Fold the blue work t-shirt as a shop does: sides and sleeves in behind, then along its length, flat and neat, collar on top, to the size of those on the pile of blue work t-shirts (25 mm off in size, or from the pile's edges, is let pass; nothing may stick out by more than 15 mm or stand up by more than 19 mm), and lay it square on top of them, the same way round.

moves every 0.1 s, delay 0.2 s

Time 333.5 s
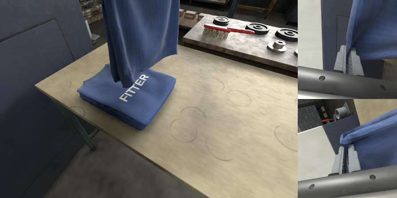C548 R517506387438553558539585464007e588506297 L482505350438553558538585463007e457469281 E500549

B500500562
B500500555
B500500547
R502500500 L501500500 B500500540
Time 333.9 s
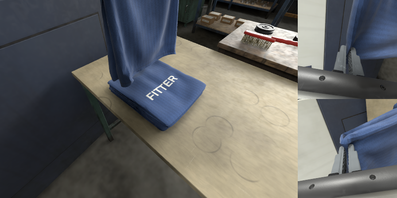C548 R517506387438553558539585464007e587506297 L482505350438553558538585463007e457469280 E500549

B500500532
L501500500 B500500523
R501499499 B500500514
R502499499
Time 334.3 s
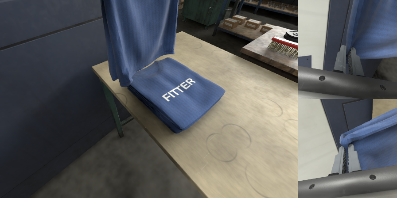C548 R517506388438553558539585464007e587506299 L483505350438553558538585463007e456469280 E500549

hold
L501500500
R500500500
hold
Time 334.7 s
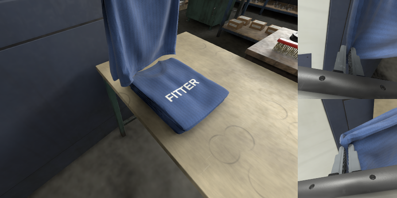C548 R518505387438553558539585464007e586506299 L483505350438553558538585463007e456469280 E500549

hold
hold
hold
hold
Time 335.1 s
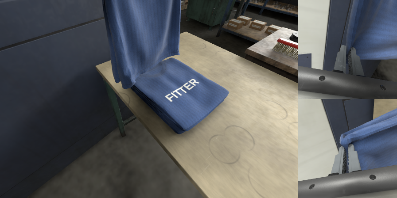C548 R518505387438553558539585464007e586506299 L483506350438553558538585463007e456469280 E500549

hold
hold
hold
hold
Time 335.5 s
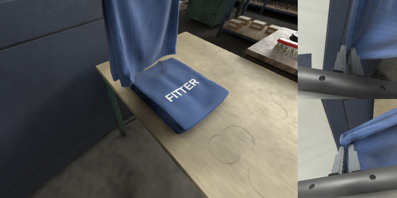C548 R518506387438553558539585464007e586506299 L483506350438553558538585463007e456469280 E500549

hold
hold
hold
hold
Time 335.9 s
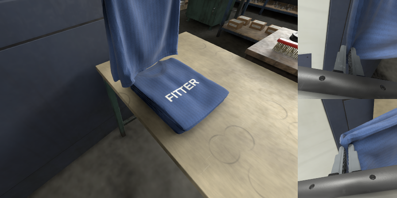C548 R518506387438553558539585464007e586506299 L483506350438553558538585463007e456469280 E500549

hold
hold
hold
hold
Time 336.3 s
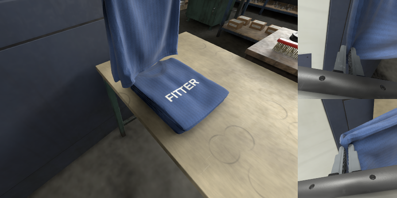C548 R518506387438553558539585464007e586506299 L483506350438553558538585463007e456469280 E500549

hold
hold
R500500506501501501500 L499500507501501501500
R499500512502502502500 L497500514503501502500
R498501516503503503500 L496501518504502503500
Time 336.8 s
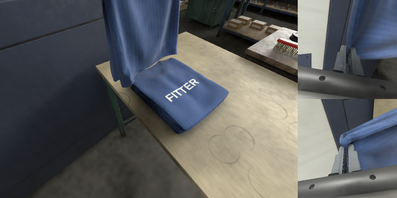C548 R518505388438553558538585464007e586506299 L483505351438553558538585463007e456469280 E500549

R499502518504503504500 L495501520504502503500
R499502519504503504500 L495502522504503504500
R499502521504503504500 L495502524504503504500
R499503522505503504500 L495503525504503504500e500510512
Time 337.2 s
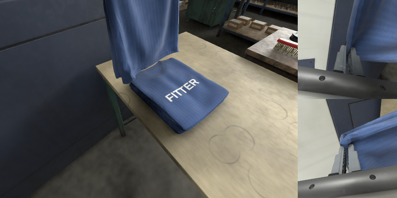C548 R517506395438547563533588467007e583508301 L481506359438547563533588467007e457471282 E500549

R499504522505503504500 L495504526505503505500e498513515
R499506522505503505500 L495505526505503505500e498514514
R499506521505503505500 L495506525505503504500e498514513
R499506521506503505500 L496507525506503504500e497515514
